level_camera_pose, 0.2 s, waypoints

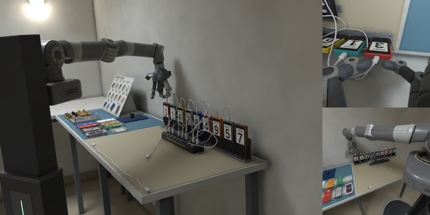R -2 351 2061, 11 99 -7, -44 11 89, 21, tips 0 -22 158, 30 119 162, 0 22 161, -30 122 159. Base. Camera 537, -1 19 98, 100 7 0
R500588765511599493456511589021t500500500i500500500m500500500r500500500 B500500500

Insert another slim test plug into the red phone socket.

R499581765511599493456511589019t500500501i500506495m500497500r500502498
